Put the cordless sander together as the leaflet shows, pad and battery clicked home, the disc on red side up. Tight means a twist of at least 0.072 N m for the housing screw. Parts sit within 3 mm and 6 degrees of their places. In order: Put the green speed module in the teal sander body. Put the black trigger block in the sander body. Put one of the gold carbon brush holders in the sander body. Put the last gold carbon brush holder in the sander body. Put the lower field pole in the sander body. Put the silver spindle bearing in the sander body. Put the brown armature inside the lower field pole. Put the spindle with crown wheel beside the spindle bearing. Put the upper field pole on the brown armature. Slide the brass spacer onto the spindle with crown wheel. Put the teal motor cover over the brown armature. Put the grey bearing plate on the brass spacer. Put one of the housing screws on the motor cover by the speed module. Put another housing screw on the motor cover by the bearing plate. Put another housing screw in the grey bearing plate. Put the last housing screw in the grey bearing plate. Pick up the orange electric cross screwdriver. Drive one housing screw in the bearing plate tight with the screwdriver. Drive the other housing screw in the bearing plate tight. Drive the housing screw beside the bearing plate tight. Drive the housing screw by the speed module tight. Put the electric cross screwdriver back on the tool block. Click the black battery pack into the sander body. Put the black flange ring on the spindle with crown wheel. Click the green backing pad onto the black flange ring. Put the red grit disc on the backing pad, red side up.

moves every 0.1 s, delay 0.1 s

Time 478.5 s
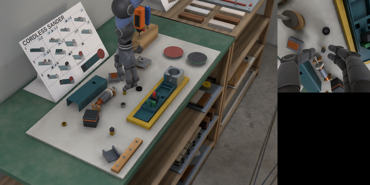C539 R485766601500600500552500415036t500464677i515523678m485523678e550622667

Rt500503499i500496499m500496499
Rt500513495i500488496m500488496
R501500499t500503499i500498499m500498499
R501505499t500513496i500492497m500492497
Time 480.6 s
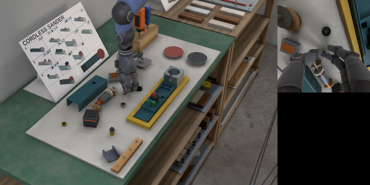C539 R485773601500600500552500414010t500484677i515520678m485515678e549626666

Rt500505499m500493500
Rt500506498m500491499
Rt500506498m500490497
Rt500507497m500489495
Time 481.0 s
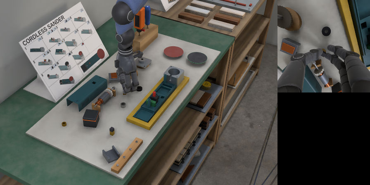C539 R485773601500600500552500414009t500485677i515520678m485514680e549626666

Rm500489493
hold
hold
R501497499
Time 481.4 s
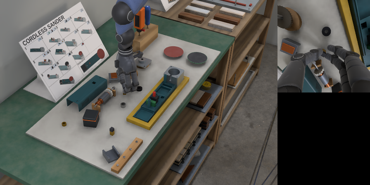C539 R485773601500600500552500414008t500486677i515520678m485514678e549626666

R501495499
R501493499
R501492499
R501493499
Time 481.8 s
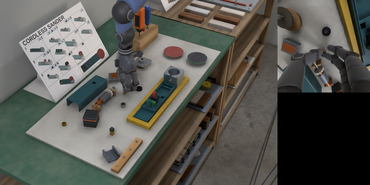C539 R486772601500600500552500414008t500486677i515520678m485514678e549625666

hold
hold
hold
R503486498
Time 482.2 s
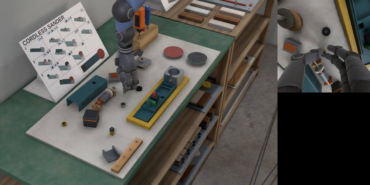C539 R486770601500600500552500414008t500486677i515520678m485514678e549625666

R507473497500502500500
R519464492499506502500
R534467487498510503500e520486523
R546475483497515504500e525494527
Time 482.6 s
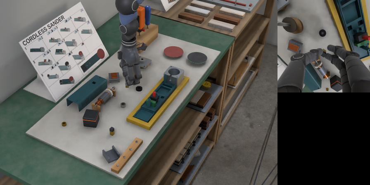C539 R491760599498600499547500412008t500486677i515520678m485514678e552620670

R552487480496519505500e526504526
R557498479496522506500e527513526
R555501479496522507500e523516519
R554508479497520506500e516519512
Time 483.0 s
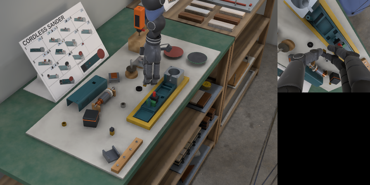C539 R512755592488599496521499402008t500486677i515520678m485514678e562620681

R549514481498517505500
R533518486499510503500
R516519493500504501500
R504511498
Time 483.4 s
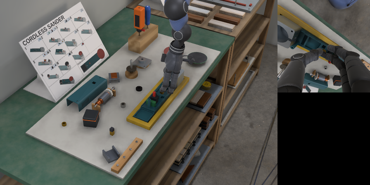C539 R528761586481598497501497400008t500486677i515520678m485514678e566628683

hold
R501498499
hold
hold
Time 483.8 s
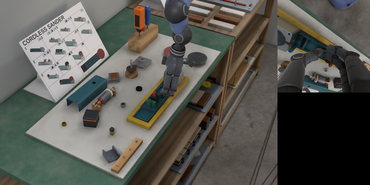C539 R529764586481598497501497400008t500486677i515520678m485514678e566631683

hold
R500500499
R500501499
R500501498500500501500
R501501498
